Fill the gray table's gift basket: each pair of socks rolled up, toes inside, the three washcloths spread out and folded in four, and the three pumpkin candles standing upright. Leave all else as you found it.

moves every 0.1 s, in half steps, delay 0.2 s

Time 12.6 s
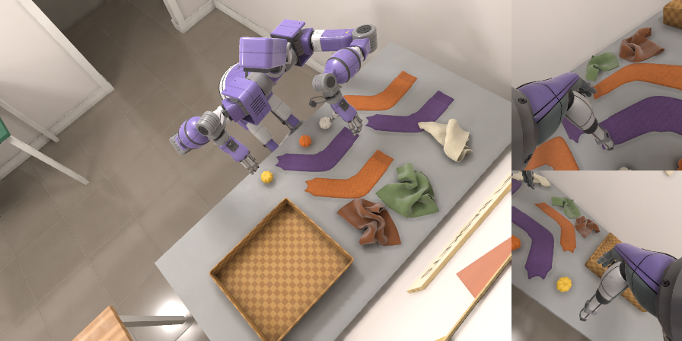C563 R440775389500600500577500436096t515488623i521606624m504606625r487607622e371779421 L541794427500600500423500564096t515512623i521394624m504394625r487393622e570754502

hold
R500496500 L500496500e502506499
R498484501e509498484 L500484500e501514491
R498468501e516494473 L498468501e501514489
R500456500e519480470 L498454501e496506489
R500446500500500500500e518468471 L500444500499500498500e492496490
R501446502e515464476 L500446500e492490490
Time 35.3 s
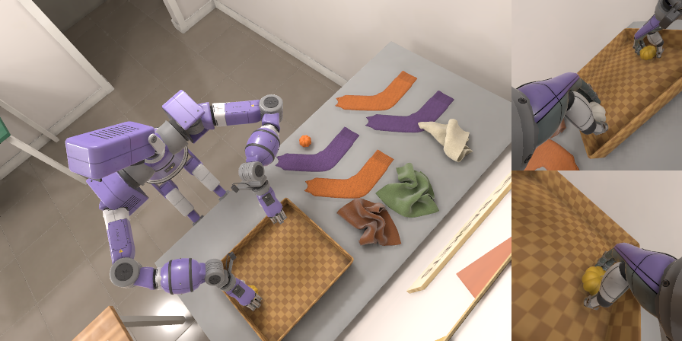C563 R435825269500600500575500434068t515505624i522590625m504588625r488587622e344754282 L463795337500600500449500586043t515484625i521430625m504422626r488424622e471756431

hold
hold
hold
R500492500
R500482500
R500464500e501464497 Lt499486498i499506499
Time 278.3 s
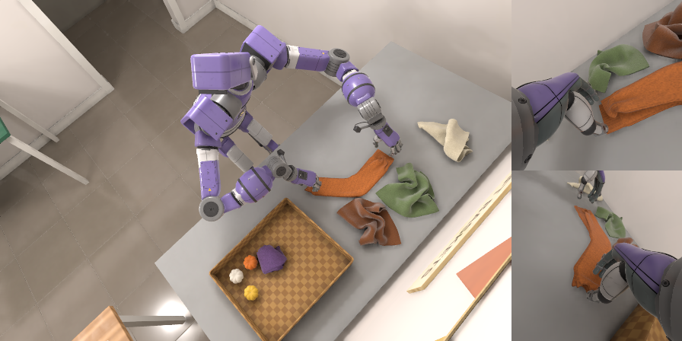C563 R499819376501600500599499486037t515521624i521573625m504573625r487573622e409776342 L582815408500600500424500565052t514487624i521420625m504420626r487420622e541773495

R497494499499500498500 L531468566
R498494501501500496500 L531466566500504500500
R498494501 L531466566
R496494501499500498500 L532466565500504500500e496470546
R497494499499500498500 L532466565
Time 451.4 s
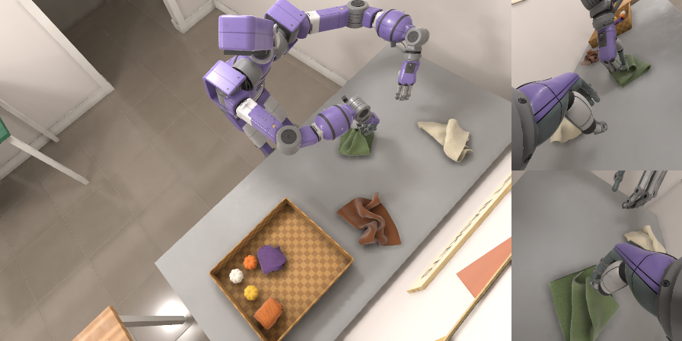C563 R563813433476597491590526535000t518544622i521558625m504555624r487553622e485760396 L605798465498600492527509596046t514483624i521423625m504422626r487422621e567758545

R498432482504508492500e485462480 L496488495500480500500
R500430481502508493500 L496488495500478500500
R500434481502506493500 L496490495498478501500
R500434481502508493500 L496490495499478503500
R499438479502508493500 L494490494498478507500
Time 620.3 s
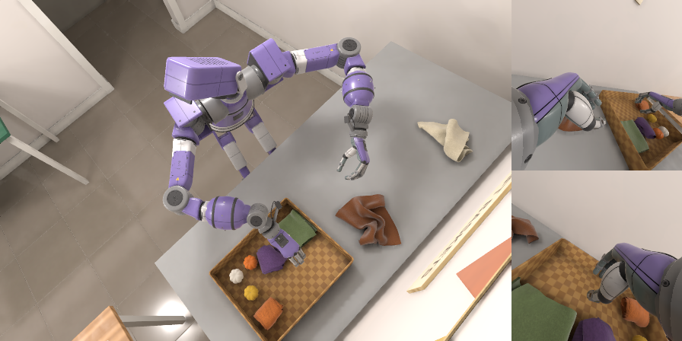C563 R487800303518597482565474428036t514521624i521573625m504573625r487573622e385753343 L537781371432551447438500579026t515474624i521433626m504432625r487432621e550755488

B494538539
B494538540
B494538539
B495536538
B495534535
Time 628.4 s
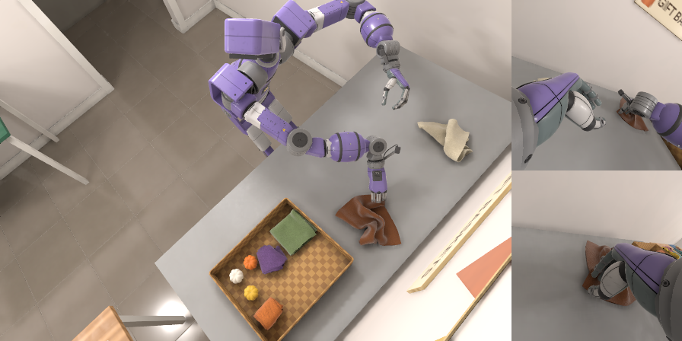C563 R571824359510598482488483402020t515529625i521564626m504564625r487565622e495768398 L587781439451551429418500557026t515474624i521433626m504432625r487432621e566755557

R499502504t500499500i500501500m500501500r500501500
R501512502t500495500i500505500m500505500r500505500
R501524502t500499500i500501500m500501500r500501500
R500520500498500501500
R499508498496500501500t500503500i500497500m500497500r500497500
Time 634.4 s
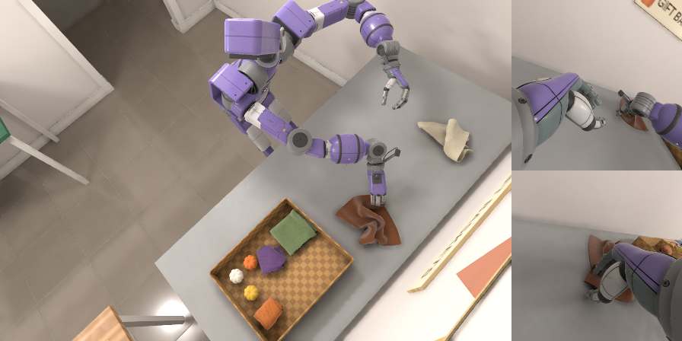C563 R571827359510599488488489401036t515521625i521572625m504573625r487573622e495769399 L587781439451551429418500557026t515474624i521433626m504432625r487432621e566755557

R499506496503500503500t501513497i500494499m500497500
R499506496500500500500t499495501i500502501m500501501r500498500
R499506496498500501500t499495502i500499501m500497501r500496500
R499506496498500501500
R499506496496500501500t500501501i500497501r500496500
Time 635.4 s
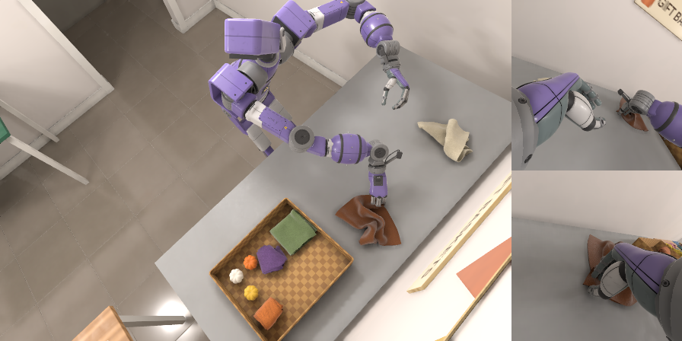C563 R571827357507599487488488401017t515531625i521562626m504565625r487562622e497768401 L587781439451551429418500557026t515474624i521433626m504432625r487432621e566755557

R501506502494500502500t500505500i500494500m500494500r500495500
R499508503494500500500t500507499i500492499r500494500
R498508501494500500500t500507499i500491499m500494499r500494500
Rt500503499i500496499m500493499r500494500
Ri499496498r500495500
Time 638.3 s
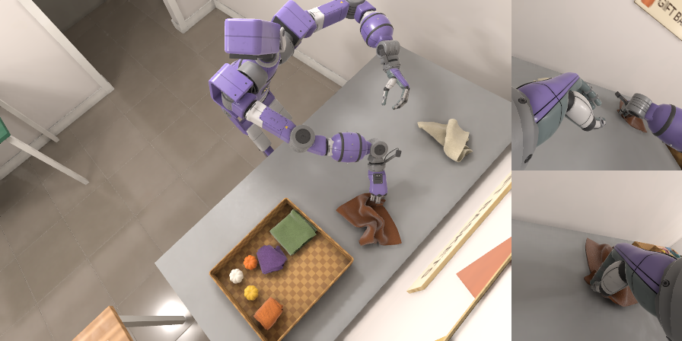C563 R571827357506598480488480403000t512539624i519544623m504552625r487547622e497769402 L587781439451551429418500557026t515474624i521433626m504432625r487432621e566755557

R498486501
R497476503
R495470504
R493462504
R493464504
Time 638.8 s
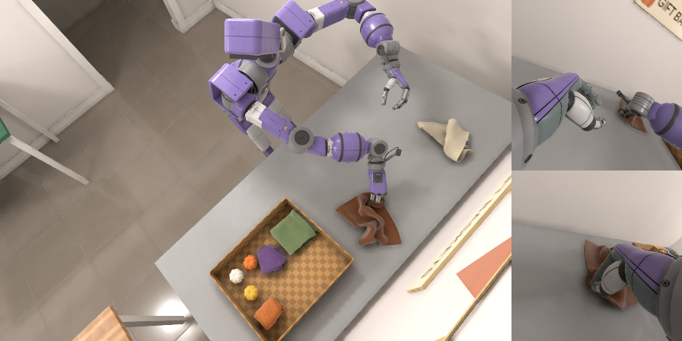C563 R570824357506598480488480403000t511539624i519544623m504553626r487547622e496768400 L587781439451551429418500557026t515474624i521433626m504432625r487432621e566755557

R497476503
hold
hold
hold
hold
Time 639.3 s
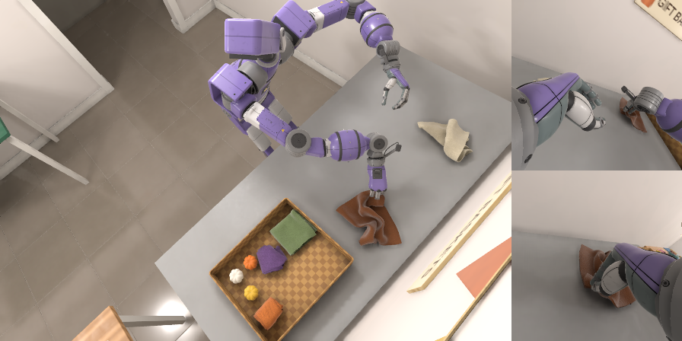C563 R569817358506598480488480403000t511539624i519544623m504553626r487547622e494766396 L587781439451551429418500557026t515474624i521433626m504432625r487432621e566755557

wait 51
R498492501500498500500e494490489
R496482499500494500500
R493468498500488500500
R489454499502484499500
R487444500502480499500
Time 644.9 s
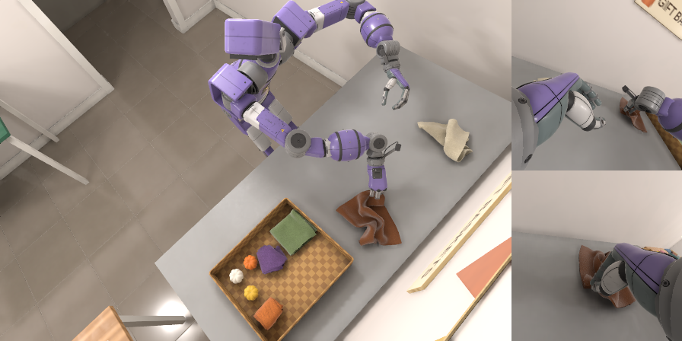C563 R569815358506598480491480402000t511539624i519544623m504553626r487547622e491764392 L587781439451551429418500557026t515474624i521433626m504432625r487432621e566755557

R487436498502478499500
R487432498503476501500
R485430499503476501500e463464464
R485430501503476501500e464462468
R488434502502476499500e468466473
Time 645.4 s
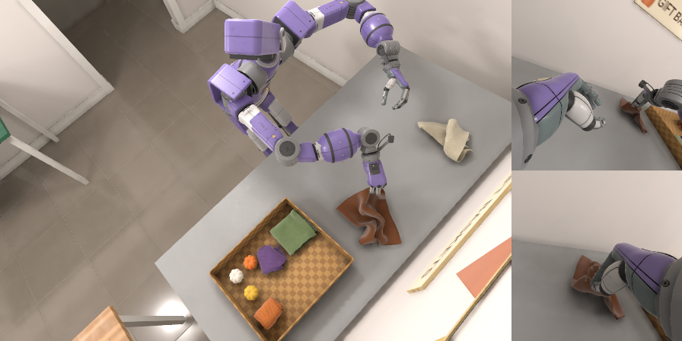C563 R566801358510598482508482402000t511539624i519544623m504552626r487547622e483759384 L587781439451550429418500557026t515474624i521433626m504432625r487432621e566755557

R491436510500476500500e471470478
R492434515499478503500
R496434525499476503500
R499436530499476503500
R500438532497478503500
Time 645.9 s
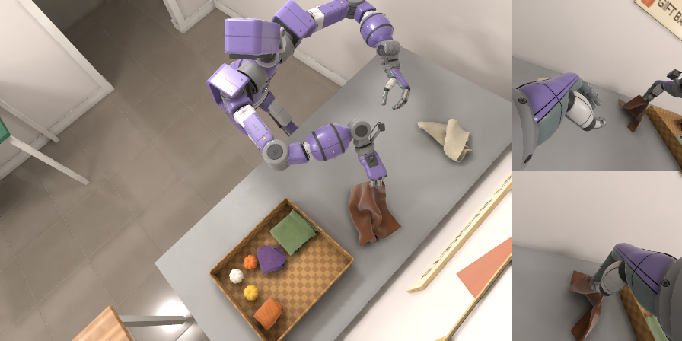C563 R563784360513598485529482406000t511539624i519544623m504552626r487547622e475750377 L587781439451551429418500557026t515474624i521433626m504432625r487432621e566755557

R501438534496478506500
R501438534497478503500e495464497
R501440534497476503500
R500440532497478503500
R501440535497476503500
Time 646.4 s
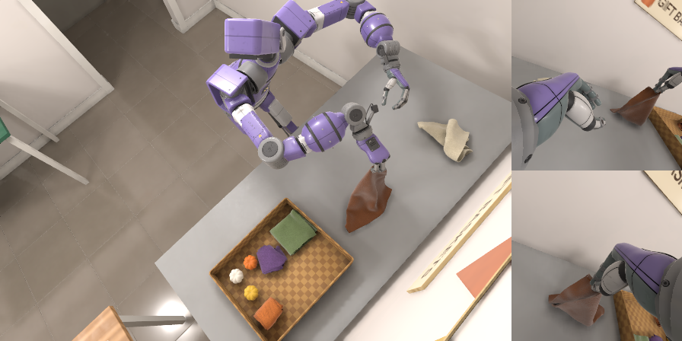C563 R563767368513598485548480415000t511539624i519544623m504552626r487547622e474742376 L587781439451551429418500557026t515474624i521433626m504432625r487432621e566755557

R503440539496476501500
R505444540496476501500
R506446544497474499500
R509448546499474498500e501472504
R509448546499474496500
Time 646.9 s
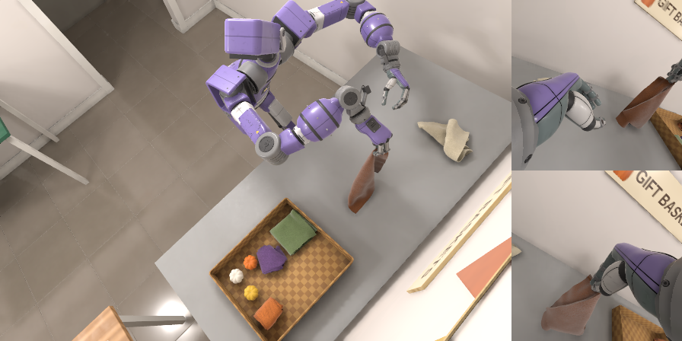C563 R564752378515598484565478427000t511539624i519544623m504552626r487547622e474735376 L587781439451551429418500557026t515474624i521433626m504432625r487432621e566755557

R510450547497474497500
R508456544497476497500
R506464536499480498500
R504472524499484498500
R503482516500490500500
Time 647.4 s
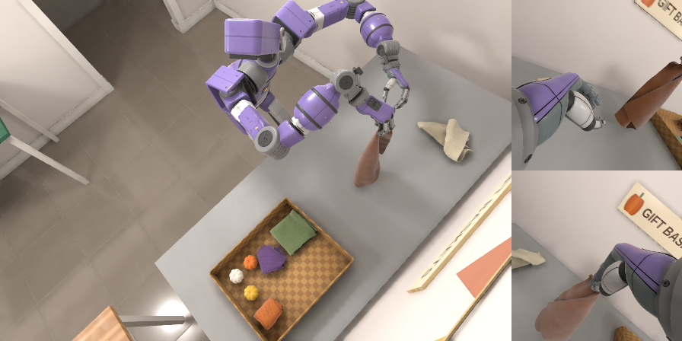C563 R566739390520597486580475445000t511539624i519544623m504552626r487547622e475729378 L587781439451551429418500557026t515474624i521433626m504432625r487432621e566755557

R503490508500494500500
R501498504
hold
hold
hold
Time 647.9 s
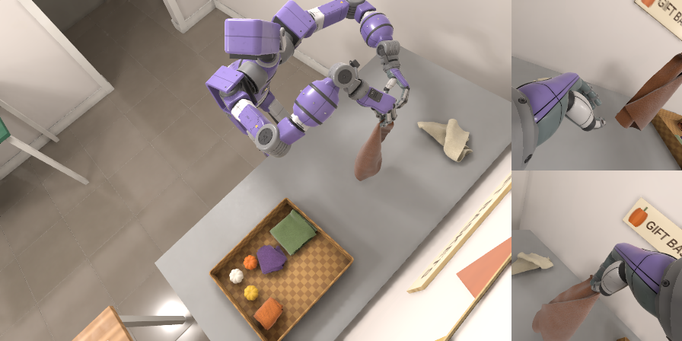C563 R567735394522597487584475452000t511539624i519544623m504552626r487547622e475727379 L587781439451551429418500557026t515474624i521433626m504432625r487432621e566755557

hold
hold
hold
hold
hold
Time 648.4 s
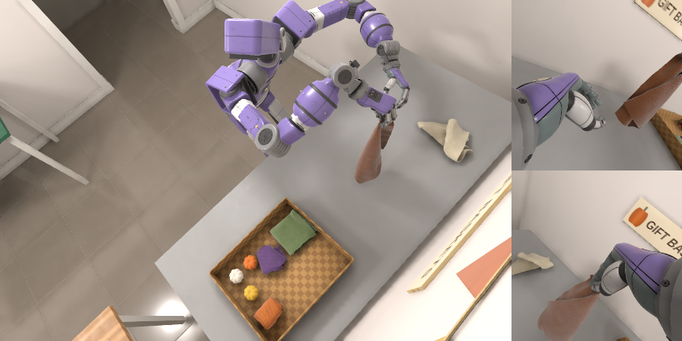C563 R567735394522597487584475452000t511539624i519544623m504552626r487547622e475727379 L587781439451551429418500557026t515474624i521433626m504432625r487432621e566755557

hold
hold
hold
hold
hold
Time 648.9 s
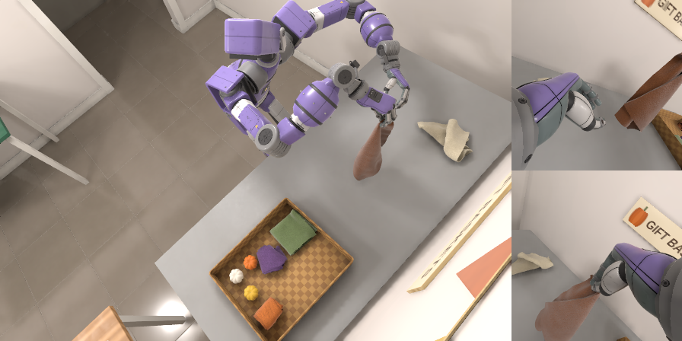C563 R567735394522597487584475452000t511539624i519544623m504552626r487547622e475727379 L587781439451551429418500557026t515474624i521433626m504432625r487432621e566755557

hold
hold
hold
hold
hold
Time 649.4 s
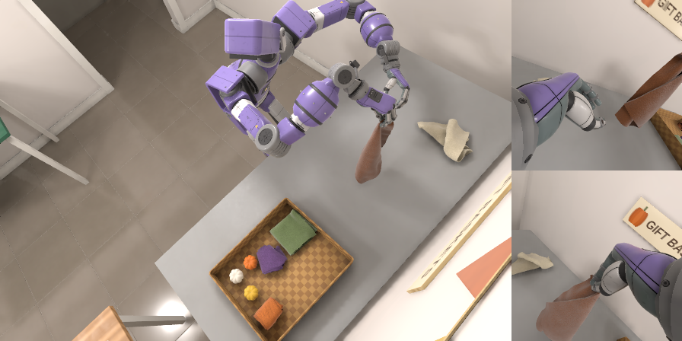C563 R567735394522597487584475452000t511539624i519544623m504552626r487547622e475727379 L587781439451551429418500557026t515474624i521433626m504432625r487432621e566755557

hold
hold
hold
hold
hold
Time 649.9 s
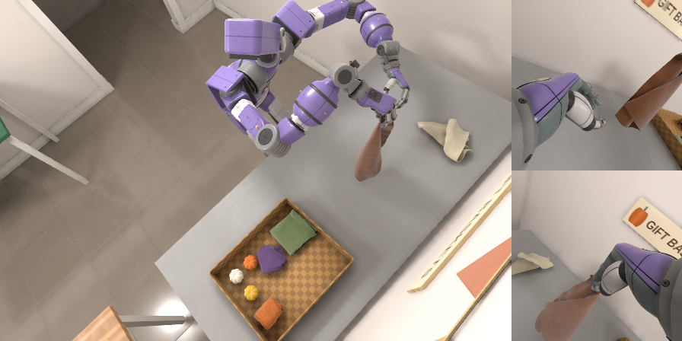C563 R567735394522597487584475452000t511539624i519544623m504552626r487547622e475727379 L587781439451551429418500557026t515474624i521433626m504432625r487432621e566755557

hold
hold
hold
hold
hold
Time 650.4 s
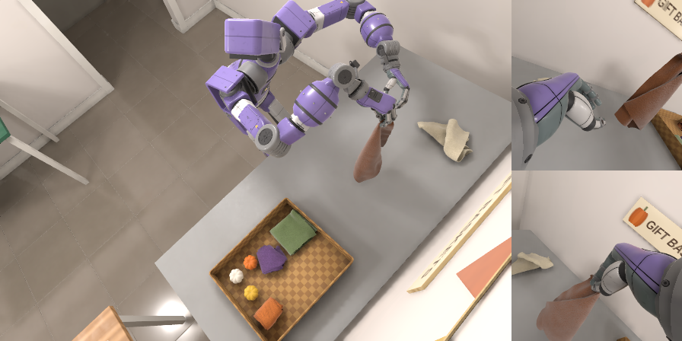C563 R567735394522597487584475452000t511539624i519544623m504552626r487547622e475727379 L587781439451551429418500557026t515474624i521433626m504432625r487432621e566755557

hold
hold
hold
hold
hold
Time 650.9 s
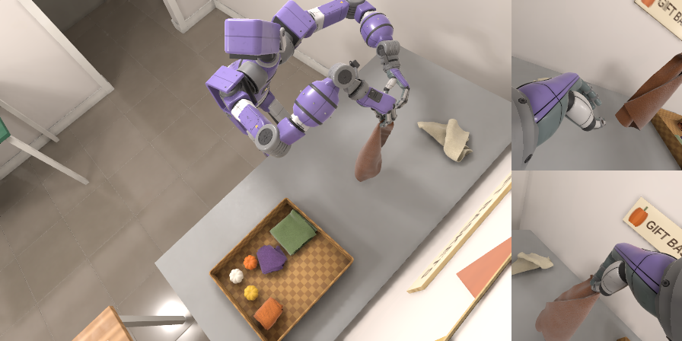C563 R567735394522597487584475452000t511539624i519544623m504552626r487547622e475727379 L587781439451551429418500557026t515474624i521433626m504432625r487432621e566755557

hold
hold
hold
hold
hold
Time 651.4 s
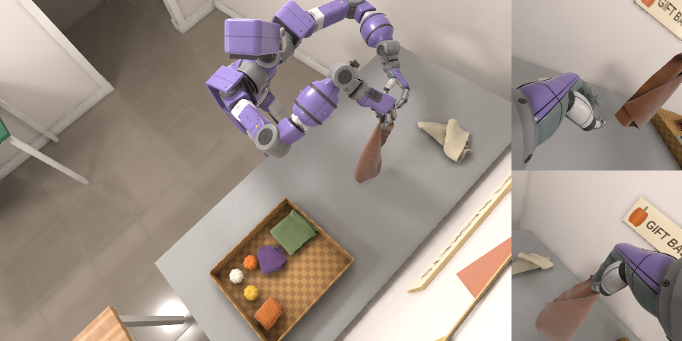C563 R567735394522597487584475452000t511539624i519544623m504552626r487547622e475727379 L587781439451551429418500557026t515474624i521433626m504432625r487432621e566755557

hold
hold
hold
hold
hold
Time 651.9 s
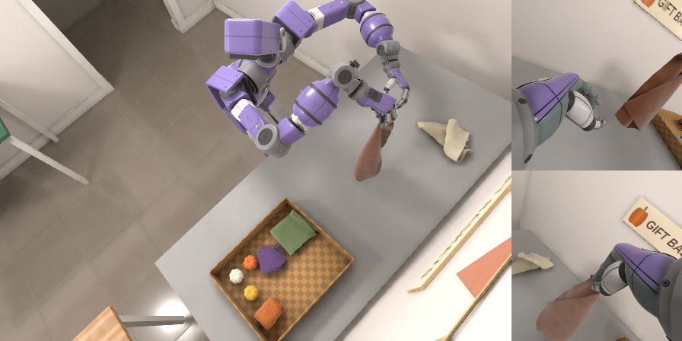C563 R567735394522597487584475452000t511539624i519544623m504552626r487547622e475727379 L587781439451551429418500557026t515474624i521433626m504432625r487432621e566755557

hold
hold
hold
hold
hold
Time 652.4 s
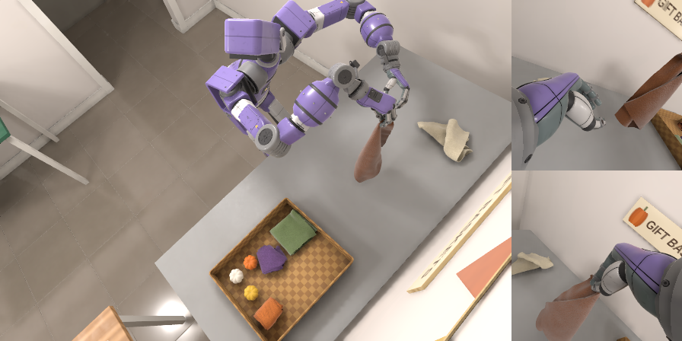C563 R567735394522597487584475452000t511539624i519544623m504552626r487547622e475727379 L587781439451551429418500557026t515474624i521433626m504432625r487432621e566755557

hold
hold
hold
hold
hold
hold
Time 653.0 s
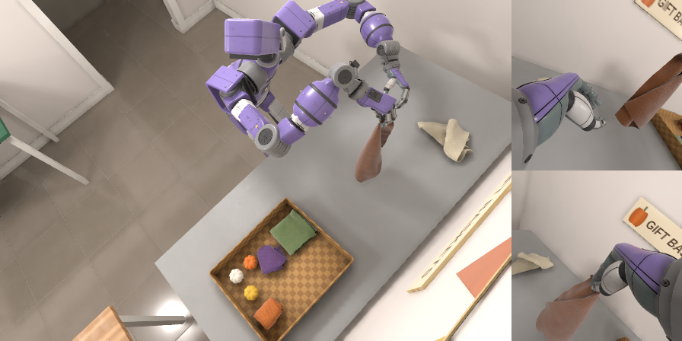C563 R567735394522597487584475452000t511539624i519544623m504552626r487547622e475727379 L587781439451551429418500557026t515474624i521433626m504432625r487432621e566755557

hold
hold
hold
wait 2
L502500493499504503500t500498500i500503500m500503500r500502500
L503500484497510503500t500496499i500503499m500501499r500503500
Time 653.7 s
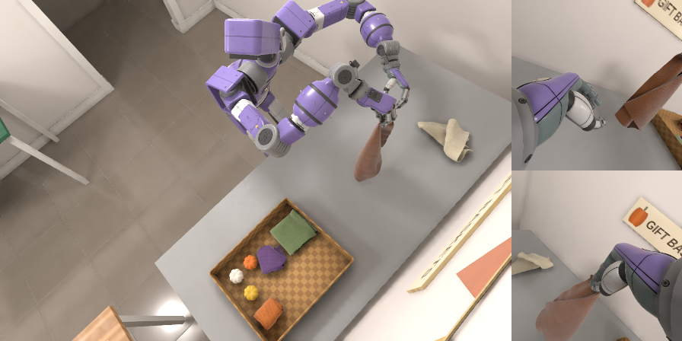C563 R567735394522597487584475452000t511539624i519544623m504552626r487547622e475727379 L587781439451551429418500557026t515474624i521433626m504432625r487432621e566755557

L506502473496516506500t501489498i500507498m500503499
L509502463494522508500t500498500i500502500m500501500
L510500454491528511500t501495499i500503500m500502500
L509500453491530511500t500505501i500497501m500500501
L509500453491530511500t500504501
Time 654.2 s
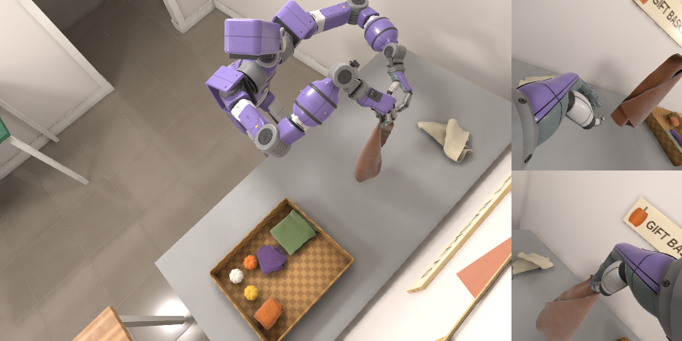C563 R567735394522597487584475452000t511539624i519544623m504552626r487547622e475727379 L588781434441546434425498566015t515467623i521438625m504435625r487435621e568760550

L509500453491528511500
L509502453490528514500
L511500452491528511500
L511502450491530511500
L509500451491528511500
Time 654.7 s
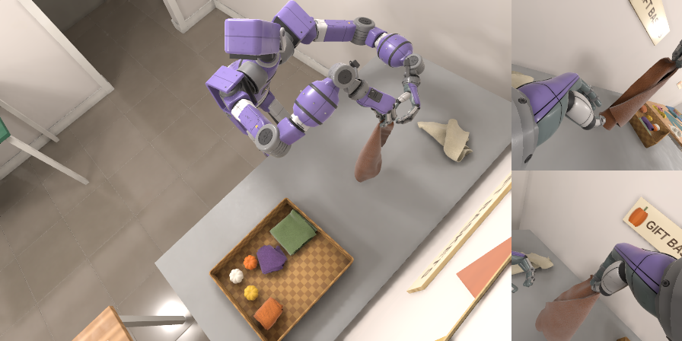C563 R567735394522597487584475452000t511539624i519544623m504552626r487547622e475727379 L590781422421533449445497583021t515471624i521435625m504435626r487435621e572770528

L499504454493524511500
L489504461494518508500
L475508470497512505500
L466508480499506503500
L461510486
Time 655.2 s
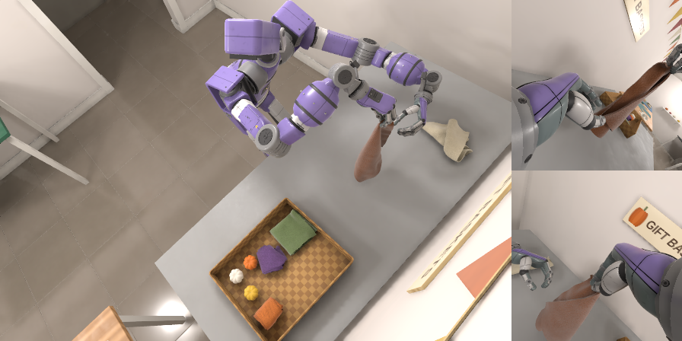C563 R567735394522597487584475452000t511539624i519544623m504552626r487547622e475727379 L590781411408522467466500594021t515471625i521435625m504435626r487435621e571769498

L462510487e501518527
L466508488
L472506491
L474506492
L479506494
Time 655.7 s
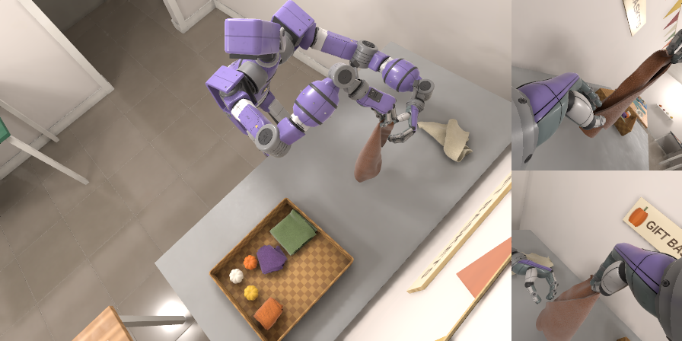C563 R567735394522597487584475452000t511539624i519544623m504552626r487547622e475727379 L580783406407520470469500595021t515471625i521435625m504435626r487435621e570772500

L486504496
L491504497t500498500i500503500m500503500r500502500
L494502496t500494499i500503499m500502499r500506500
L499500496t500497500i500502500m500503500r500501500
L503498495t500497500i500502500m500501500r500505500
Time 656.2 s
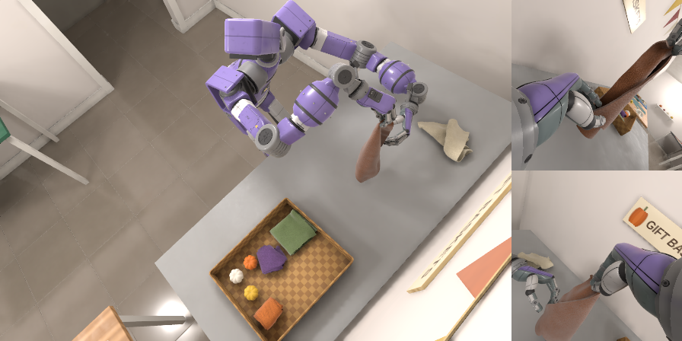C563 R567735394522597487584475452000t511539624i519544623m504552626r487547622e475727379 L575784405407520470469500595020t515471625i521436626m504436626r487435621e569775502

L503500495t501493498i500505499m500503499r500504500
L503500495t500496500i500504500m500505500
L501500496t500498500i500501500m500501500r500503500
L501500496t500494498i499503499m500502499r500503500
L501500496t499498500i500503500m500504500r500504500
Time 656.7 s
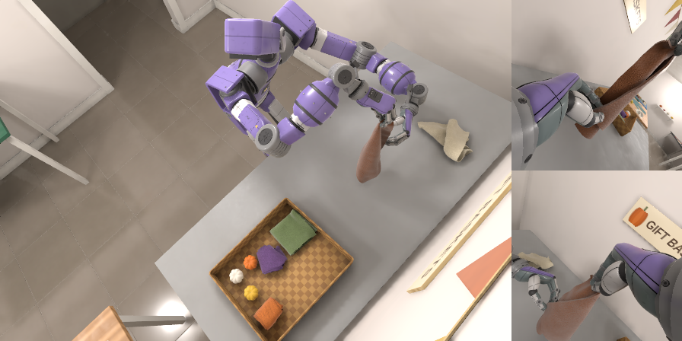C563 R567735394522597487584475452000t511539624i519544623m504552626r487547622e475727379 L576784404407520469469500595006t516463623i521442625m504441625r487442621e569775501

Lt499499501r500505500
Li500503501m500504501r500505500
Lt500497500i500504500m500505500r500505500
Lt500495500i500506500m500506500r500505500
Li500506499m500506499
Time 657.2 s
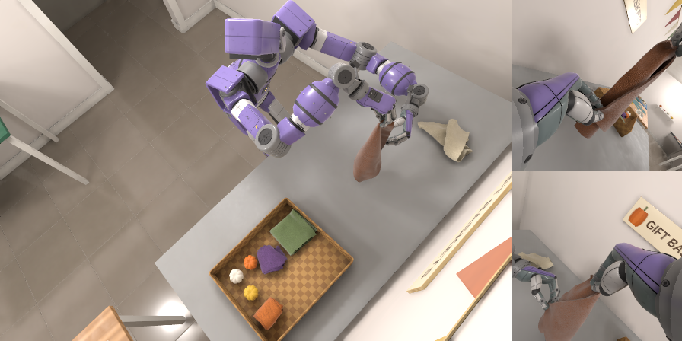C563 R567735394522597487584475452000t511539624i519544623m504552626r487547622e475727379 L576784403407520470469500595002t515461624i521444626m504445626r487448622e569774500

Lt500493499i500508498m500506499
Lt501488496i499508497m500504497
Lt502480492i498512495m501507496
Lt503473489i498515494m501509495
hold
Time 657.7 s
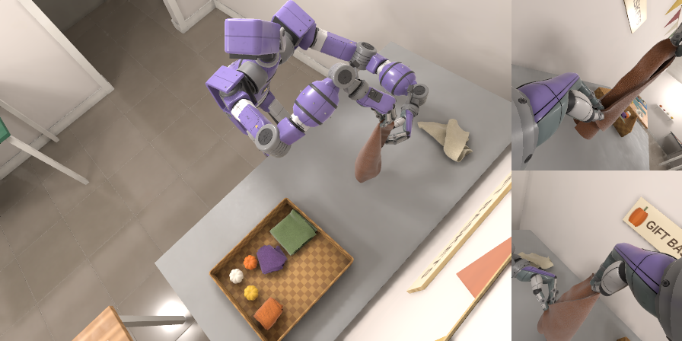C563 R567735394522597487584475452000t511539624i519544623m504552626r487547622e475727379 L576784403407520469469500595000t515462626i522448626m503449627r487453622e569774500

hold
hold
hold
hold
hold
